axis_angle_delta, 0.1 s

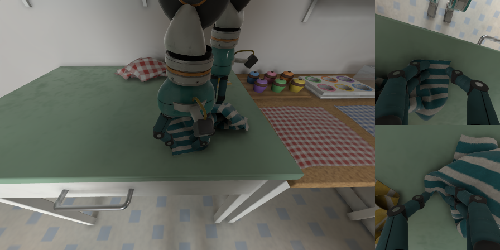R 521 -81 830, 4 0 -100, -99 10 -4, 29, tips 0 -23 145, 12 22 147, -12 22 146. L 360 7 827, 1 6 -100, -22 97 6, 30, tips 0 24 145, 12 -23 146, -12 -23 147. Base. Head 0 45. Camera 190 0 1047, 71 0 -70, 0 -100 0

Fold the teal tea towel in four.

right position: 0.0 0.0 -0.3; rotation: 0.05 0.01 -1.00 0.1; gripper: 2.9; thumb: 0.0 0.0 0.0; index: 0.0 0.0 0.0; middle: 0.0 0.0 0.0
left position: 0.0 0.0 -0.2; gripper: 3.0; thumb: 0.0 0.0 0.0; index: 0.0 0.0 0.0; middle: 0.0 -0.1 0.0
base: 0.0 0.0 0.0
